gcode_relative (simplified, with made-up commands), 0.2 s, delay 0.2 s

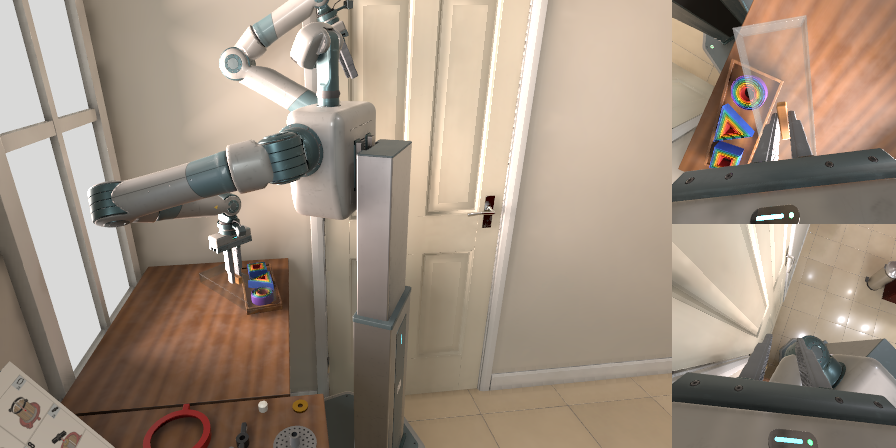R 108 -313 736, -32 -27 -91, -63 77 0, 41. L 358 111 120, 0 0 -100, 34 94 0, 16. Base. Camera -437 1117 807, 36 -85 -38, -92 -39 -2

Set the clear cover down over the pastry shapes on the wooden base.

T1 G91 G1 X-0.1 Y-0.4 Z-0.1
T2 G91 G1 X-1.4 Y-35.2 Z-0.3 A-0.3 B-0.2 C-7.7 S7.7
